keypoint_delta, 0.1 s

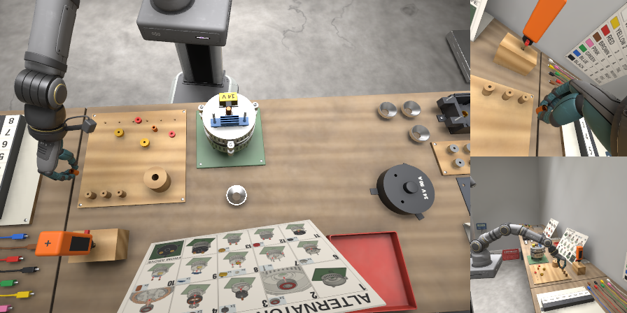R -394 582 177, 0 100 0, -45 0 -89, 5, tips 13 30 104, 20 50 106, 5 45 106. Base. Camera 674, 1 94 35, 100 -1 0

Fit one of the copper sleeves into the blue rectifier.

R498500500499501495503501505t501504499i499495499m500499500 B501513500
